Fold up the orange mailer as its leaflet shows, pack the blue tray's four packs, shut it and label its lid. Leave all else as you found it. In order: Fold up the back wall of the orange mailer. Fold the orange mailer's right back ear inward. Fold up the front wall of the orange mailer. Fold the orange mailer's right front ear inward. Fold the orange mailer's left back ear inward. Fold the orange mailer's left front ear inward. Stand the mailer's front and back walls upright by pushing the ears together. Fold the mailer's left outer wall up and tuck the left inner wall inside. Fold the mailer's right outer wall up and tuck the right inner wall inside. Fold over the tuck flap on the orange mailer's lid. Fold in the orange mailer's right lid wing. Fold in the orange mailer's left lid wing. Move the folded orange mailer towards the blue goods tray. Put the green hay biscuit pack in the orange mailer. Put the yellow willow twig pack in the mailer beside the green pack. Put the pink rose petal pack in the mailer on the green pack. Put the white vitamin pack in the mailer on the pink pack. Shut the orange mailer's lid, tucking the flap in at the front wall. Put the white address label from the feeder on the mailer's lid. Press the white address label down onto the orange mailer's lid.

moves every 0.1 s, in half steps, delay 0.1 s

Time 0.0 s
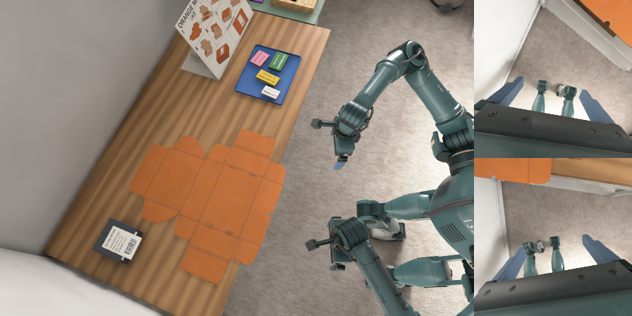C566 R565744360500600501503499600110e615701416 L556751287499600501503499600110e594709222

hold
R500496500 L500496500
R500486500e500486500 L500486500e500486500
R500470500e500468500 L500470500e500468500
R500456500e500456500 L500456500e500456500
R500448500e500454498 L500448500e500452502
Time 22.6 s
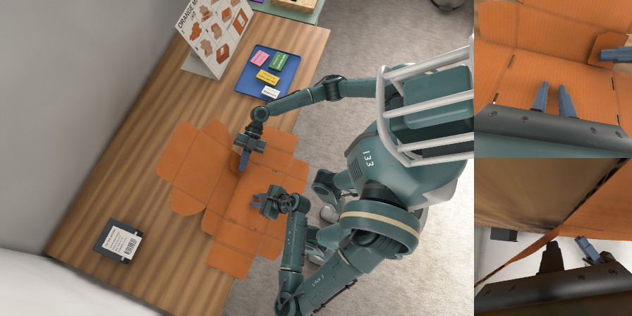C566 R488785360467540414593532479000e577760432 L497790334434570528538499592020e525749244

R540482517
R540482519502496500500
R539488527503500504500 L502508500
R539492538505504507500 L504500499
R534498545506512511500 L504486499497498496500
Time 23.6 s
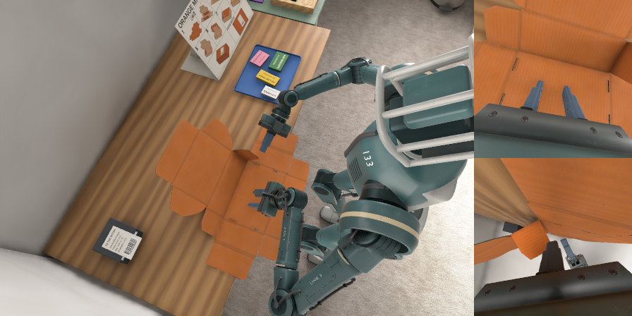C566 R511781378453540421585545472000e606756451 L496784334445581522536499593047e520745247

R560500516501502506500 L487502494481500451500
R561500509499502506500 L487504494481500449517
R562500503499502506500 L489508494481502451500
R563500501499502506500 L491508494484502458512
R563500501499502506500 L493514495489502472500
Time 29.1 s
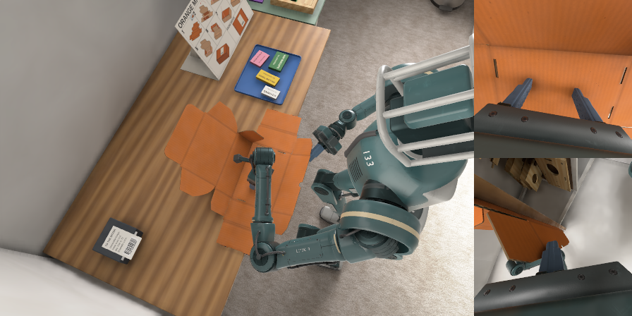C566 R551786371428519433561563453000e654754440 L503791357492599506549499587079e509748279

R469462499505494495500e413456581
R478478500503496495500e425458560
R484486501504498497500e435460546
R484488499504496497500e434460540
R482488503504496497500e431456535
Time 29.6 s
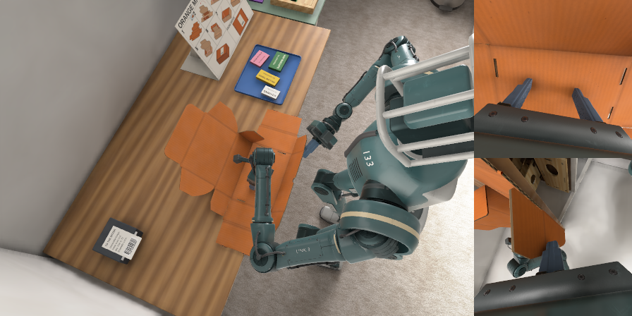C566 R545779371433527431567562459000e631740461 L503791356492600506548499588080e509748279

R483490505506498497500e440456529
R483492505506498497500e453466521
R480492504505496495500e456470516
R472492505507494495500
R464492504509492494500
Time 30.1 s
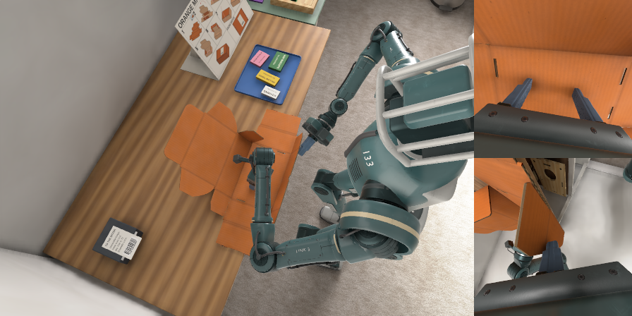C566 R541778373437534430571560464000e617729467 L503791356491599506548499588080e509748279

R460492505511490492500
R454498506513488492500
R447508512515488491500
R448518515513488492500
R452524515511490492500
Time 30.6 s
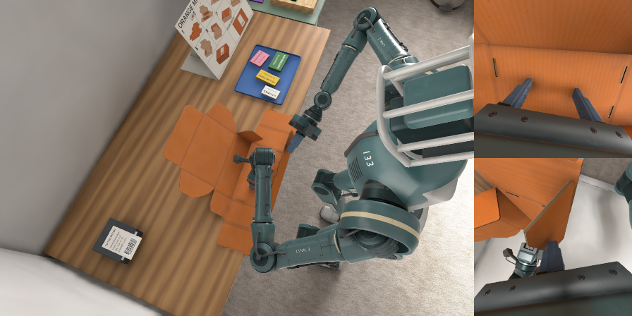C566 R532778376446546429578558477000e602718468 L503791356491599506548499588080e509748279

R466520512509492494500
R481512505
hold
hold
R502500498498502500500
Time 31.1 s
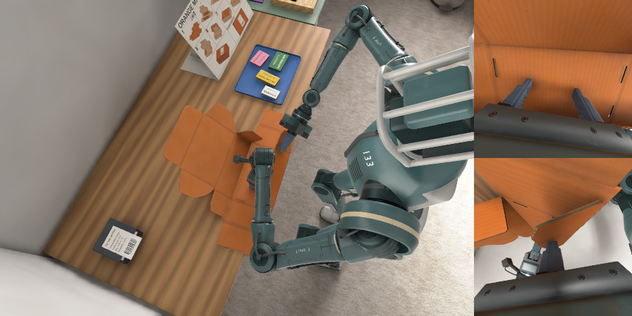C566 R526781378451551429581556483000e593713467 L503791356491599506548499588080e509748279

R531490490490508502500
R562484483485514505500
R586506482490512500500
R592532492497504494500
R580544514500500490500
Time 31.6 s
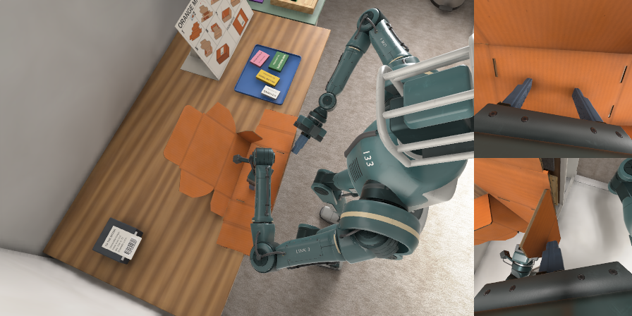C566 R540781375445545430579555473000e605719468 L503791356491599506548499588080e509748278

R562542540502498489500
R535528559503498491500
R512512567501498492500
R479490555501498494500
R452476537499498494500
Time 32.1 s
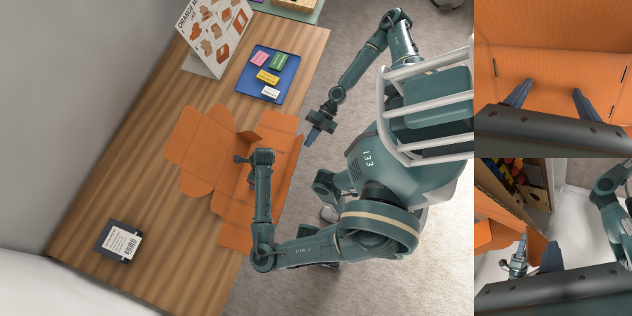C566 R551788387449550430584548474000e624720469 L503791356491599506548499588080e509748278

R435468512497498494500
R432470494495498495500
R434474471493498495500
R441480452491498494500
R456492437490498492500
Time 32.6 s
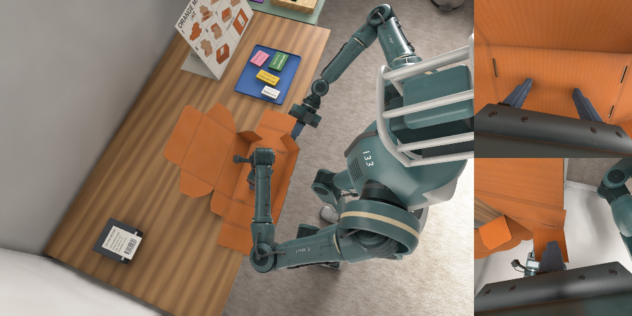C566 R535781386454550427587543474000e612716470 L503791356491599505548499588080e509748279

R471502430490496492500
R490512431490492490500
R503520437490490490500
R517526446490486488500
R522526455492486487500
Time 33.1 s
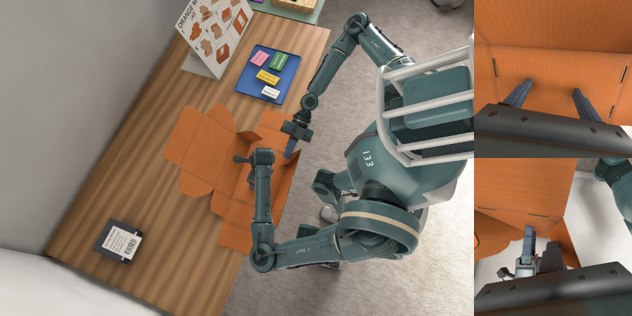C566 R531783369463547420592533477000e594720466 L503791356491599505548499588080e509748279

R513516473495492493500
hold
R501504496
hold
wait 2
R487488527503502506500
